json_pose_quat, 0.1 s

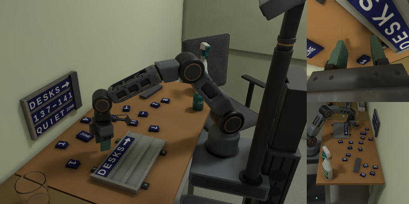R 521 267 57, 6 7 -100, -72 69 0, 47. Base. Camera 111 970 690, 24 -84 -49, -96 -27 0
{"arm": {"position": [0.521, 0.267, 0.057], "rotation": [0.040, -0.392, 0.919, 0.020], "gripper": 0.047}, "base": [0.000, 0.000, 0.000]}

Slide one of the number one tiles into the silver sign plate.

{"arm": {"position": [0.558, 0.311, 0.057], "rotation": [0.070, -0.221, 0.972, 0.018]}, "base": [0.000, 0.000, 0.001]}
